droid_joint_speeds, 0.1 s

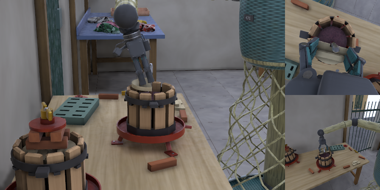R joints 94 16 77 82 -67 -79 -96, 750 107 977, -27 12 -95, 38 92 1, 87. Torso joints 720. Base. Camera 1421 1436 1363, -42 -86 -29, -90 44 0

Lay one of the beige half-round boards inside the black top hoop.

[-0.13, 0.00, 0.05, -0.02, -0.13, 0.01, 0.02, 0.31, -0.012, 0.000, 0.000, 0.00]
